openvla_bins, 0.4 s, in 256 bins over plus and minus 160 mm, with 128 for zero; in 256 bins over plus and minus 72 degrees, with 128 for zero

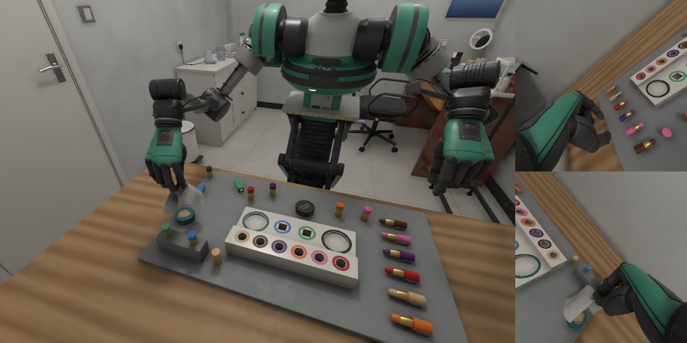R -187 31 568, 0 81 59, 3 59 -81, 0, tips 12 42 123, 21 46 124, 4 51 126, -12 47 122, -28 49 110. L 379 27 499, 1 81 59, 31 -57 76, 15, tips 15 -26 124, 15 -68 126, 6 -44 75, -10 -40 66, -22 -39 60. Base. Camera 1292, 0 -81 -59

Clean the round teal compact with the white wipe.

118 161 170 128 128 128 0 128 128 128 128 128 128 128 128 128 128 128 128 128 128 128 128 128 128 128 128 128 39 128 128 128 128 128 128 128 128 128 128 128 128 128 128 128 128 128 128
